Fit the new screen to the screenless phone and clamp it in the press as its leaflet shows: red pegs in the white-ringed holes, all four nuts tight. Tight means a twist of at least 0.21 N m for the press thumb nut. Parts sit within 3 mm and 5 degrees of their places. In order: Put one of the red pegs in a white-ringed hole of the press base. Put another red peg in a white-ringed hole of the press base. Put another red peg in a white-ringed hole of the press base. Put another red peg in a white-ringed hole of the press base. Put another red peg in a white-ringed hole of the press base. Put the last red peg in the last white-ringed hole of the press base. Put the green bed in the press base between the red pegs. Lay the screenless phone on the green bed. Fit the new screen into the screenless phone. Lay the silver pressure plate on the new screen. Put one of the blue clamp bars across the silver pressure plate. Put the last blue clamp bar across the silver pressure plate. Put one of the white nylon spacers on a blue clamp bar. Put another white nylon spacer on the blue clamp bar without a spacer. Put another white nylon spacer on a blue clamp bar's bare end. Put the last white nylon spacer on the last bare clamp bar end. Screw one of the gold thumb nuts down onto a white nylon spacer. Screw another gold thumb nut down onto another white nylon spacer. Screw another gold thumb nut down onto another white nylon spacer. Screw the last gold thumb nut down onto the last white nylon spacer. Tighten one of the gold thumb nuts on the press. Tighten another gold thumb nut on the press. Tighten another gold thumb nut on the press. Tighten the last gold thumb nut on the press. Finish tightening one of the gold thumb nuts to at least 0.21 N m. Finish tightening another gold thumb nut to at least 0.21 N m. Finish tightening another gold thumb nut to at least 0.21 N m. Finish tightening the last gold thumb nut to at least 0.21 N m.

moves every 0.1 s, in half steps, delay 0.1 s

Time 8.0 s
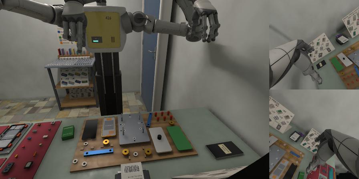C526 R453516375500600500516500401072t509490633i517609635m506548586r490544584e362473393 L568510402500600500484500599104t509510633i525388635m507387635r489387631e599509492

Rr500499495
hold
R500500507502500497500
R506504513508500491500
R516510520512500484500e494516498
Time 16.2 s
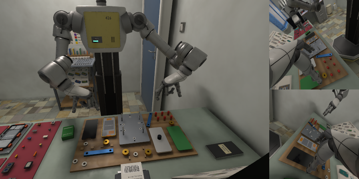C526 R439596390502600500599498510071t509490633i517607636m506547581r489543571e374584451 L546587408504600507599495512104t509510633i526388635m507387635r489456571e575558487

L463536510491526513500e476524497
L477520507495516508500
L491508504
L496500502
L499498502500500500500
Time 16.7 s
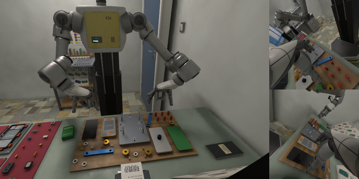C526 R439596390502600500599498510071t509490633i517607636m506547581r489543571e374584451 L537597410494600501599506490104t509510633i526388635m507387635r489456571e570564488

hold
Rt500503501i499502500 Lt500497501i500502501m500501500
R498514503t501506501i499499500e486498500 L496510502t501494501i500505501m500505500e504496500
R497534505t502509501i500494500e470496502 L495526504t501491501i500508501m500508500e513490506
R495552504t502511500i500491500e472500511 L497542505t502490500i500509500m500510500e507496507
R496560502t501509500i500490500 L498552503t502491499m500510500
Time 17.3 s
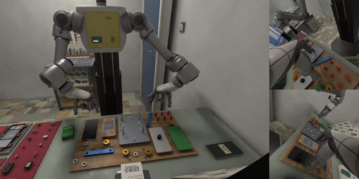C526 R439601390502600500599498510061t510498634i516604636m506547581r489543571e371584451 L537601410494600501599506490091t510502634i525398638m506394635r489456571e571563488

R499558502t502509500i500490500 L496558502t501491500m500511500
R499548502t501509500i500490500 L499558502t501491500i500502498m500511500
R499528502t502510500i500490500 L499550502t502490500i500506499m500511500
Rt502509500i500496500 L498540503t502490500i500509500m500511500
Rt500502500i500496500 L498522503t502490500i500510500m500511500
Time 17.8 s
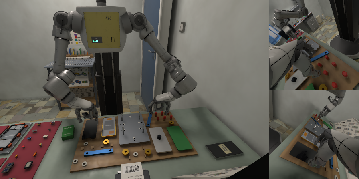C526 R439613390502600501599498510038t512513634i516588636m506547581r489543571e369585455 L537616410494600501599506490064t512488634i526405635m506411635r489456571e569566490

Rt500502500i500497500 Lt502491500i500511500m500511500
Rt500501500 Lt501491500i500511500m500511500
Lt501491500i500511500m500511500
Rt500498500i500499500 Lt501491500i500511500m500505500
Rt500503499i501494499m500500499r500500499 Lt500499500m500501500
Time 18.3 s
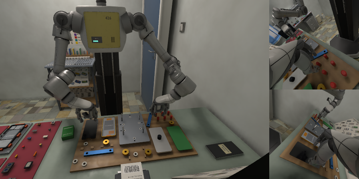C526 R439613390502600500599498510034t513516634i516585636m506547581r489543571e369585455 L537618410494600501599506490033t515474634i526422635m506428635r489456571e568566490

Rt500501500i500500499r500501500 Lt500495499i500503499m500504499
Ri500502500 Lt500501500i500501500m500501500
Lt500497500i500503500m500501500
Lt500494499i500503500m500503499
Rr500499500 Lt500501500i500500501m501500500
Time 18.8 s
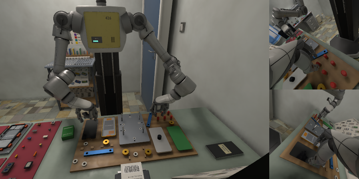C526 R439613390502600500599498510033t513516634i516585635m506547580r489544571e369585455 L537618410494600501599506490024t515470634i526428635m506430635r489456571e568566490

Lt500501500i500499500
Lt500493499i499505499m500503499r500500499
Lt500501501i500502500m500499501r500500501
Lt500501500m499500500r500500501
Lt499504501m500498501r500500501
Lm500499500
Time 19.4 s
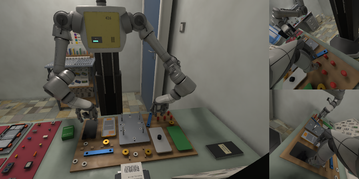C526 R439613390502600500599498510033t513516634i516585636m506547580r489543571e369585455 L537618410494600501599506490020t516467634i525431636m507431635r489456572e568566490

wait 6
L496496502
hold
hold
hold
L498508499
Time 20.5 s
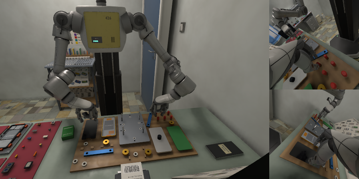C526 R439613390502600500599498510033t513516634i516585636m506547580r489543571e369585455 L537617410494600501599506490023t515469634i526430636m507430635r489456572e568566490

L499516497
L498520499
L497522501
L497516501
L499508502
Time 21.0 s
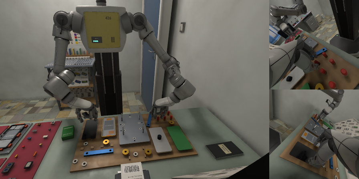C526 R439613390502600500599498510033t513516634i516585636m506547580r489543571e369585455 L537622410494600501599506490023t515469634i526430636m507430635r489456572e567567489

L499502502
hold
hold
Lt501496500i500505500m500503500
Lt501495500i500506500m500505500
Lt501495500i500506500m500505500
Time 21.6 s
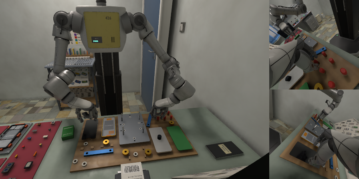C526 R439613390502600500599498510033t513516634i516585636m506547580r489543571e369585455 L537623410494600501599506490019t516467634i526433636m507432635r489456572e566568489

Lt501495500i500507500m500505500
Lt501496500i500506500m500505500
Lt501496500i500507499m500505500
Lt500499500i500503499m500501500
Lt501493498i499504499m500502499r500500499
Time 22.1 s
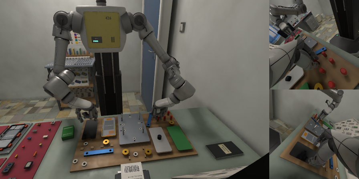C526 R439613390502600500599498510033t513516634i516585636m506547580r489543571e369585455 L537623410494600501599506490007t516463635i526441636m507438636r489456572e566568489

Lt501487496i498505498m500504497r500500497
Lt502484494i498507497m499506496
Lt501488496m499506497r500500497
L497496501t501491497i499505498m500504498r500500497
L497486501t500492497r500500497
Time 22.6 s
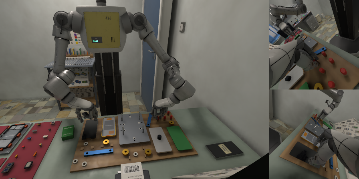C526 R439613390502600500599498510033t513516634i516585636m506547580r489543571e369585455 L537623410494600501599506490004t517460634i526442635m506438635r489456568e566568489

L497470501t500491497r500500497
L481464493499506502500t500491497r500500497
L452472479499516502500t500491497r500499497
L425484464500526500500t500491497r500499497
L410492455500532500500t500491497r500499497
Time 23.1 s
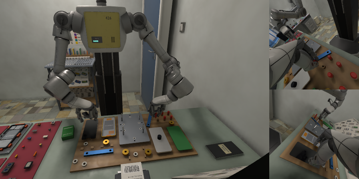C526 R439613390502600500599498510033t513516634i516585636m506547580r489543571e369585455 L530617407493600501598507482005t517461634i526442635m507438635r489456563e566567486

L407494453500532500500t500490497m499505498r500499498
L406496454500532500500t500489497i498506498m499506498
R498498503 L408496455498532499500t501487496r499498499e437496410
L408494455498532499500t501487496i498507498e434490410
L406494454500532500500t500487495m500506497e445470403
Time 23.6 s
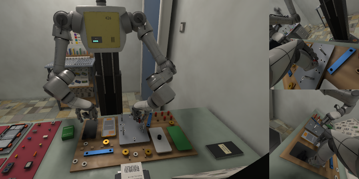C526 R439613390502600500599498510033t513516634i516585636m506547580r489543571e369585455 L506617394494600503589506454004t517460634i526441636m506439635r489454560e554567463

L408494455500532500500t500487496e443464404
L428500464498526499500t500488496
L455510481497516501500t500488496
L480514494t500487496
L494508498500502500500t500487496
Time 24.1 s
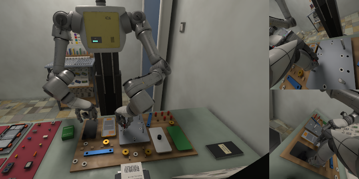C526 R439613390502600500599498510033t513516634i516585636m506547580r489543571e369585455 L488618385495600504576506435004t517460634i525442636m506439635r488453560e539561444

Lt500487496
L499500502t500487495
L499500502497500501500t500487495
Lt500487495
Lt499488496
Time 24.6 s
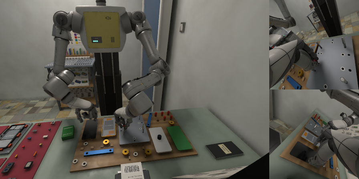C526 R439613390502600500599498510033t513516634i516585636m506547580r489543571e369585455 L487619384495600504576506435004t517460634i525441636m506439635r488453560e538561443

Lt499488496
Lt499488496
Lt499487496
Lt499487496
Lt499487496i499507497
L501498503t499487496
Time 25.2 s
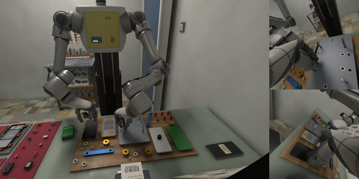C526 R439613390502600500599498510033t513516634i516585636m506547580r489543571e369585455 L488619384495600503576506435004t517460634i526442636m506439635r488453560e538561443

Lt499487495
L502498504t499487496
Lt499487496
Lt499488496
L499498502t499488496
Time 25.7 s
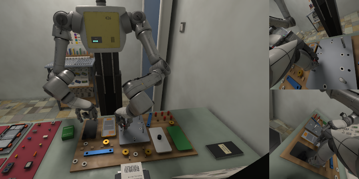C526 R439613390502600500599498510033t513516634i516585636m506547580r489543571e369585455 L488619385495600503576506435004t517460634i526442635m506439635r488453560e538561443

Lt499488496
L501500503t498487496
L502500504498500499500t498487496
L502502504t498487495
Lt498487495
L499502502t498488495
L499504502t498488496
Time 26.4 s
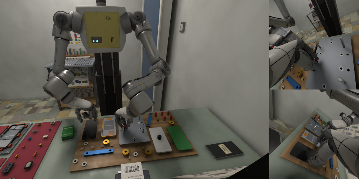C526 R439613390502600500599498510033t513516634i516585636m506547580r489543571e369585455 L488620385496600503576505435004t517460634i526442635m506439635r488453560e539561444

L499504502t498488496
L499504502t498488496
Lt498487496
Lt498487496
Lt498487496
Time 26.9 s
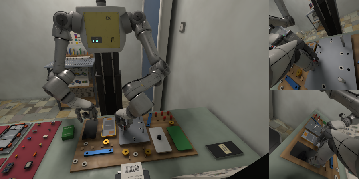C526 R439613390502600500599498510033t513516634i516585636m506547580r489543571e369585455 L488621385495600503576505435004t517460634i526442635m506439635r488453560e538561444

Lt498487496
Lt498487496
L501502503t498487496
L501506503t498487496
L499506502t498487496
